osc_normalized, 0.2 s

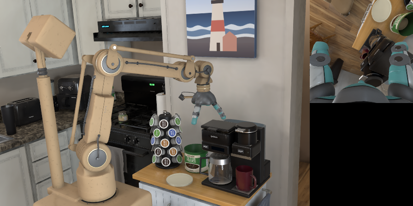R 496 -238 1274, 0 0 -100, 100 -3 0, 133, tips 0 -84 117, 72 42 118, -73 42 117. Camera -832 -1015 1737, 76 60 -25, 61 -79 -6

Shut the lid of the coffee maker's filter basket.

[-0.168, 0.007, 0.064, 0.000, 0.000, 0.000, -1.00, 0.000, 0.000, 0.000, 0.000, 0.000, 0.000, 0.000, 0.000, 0.000]
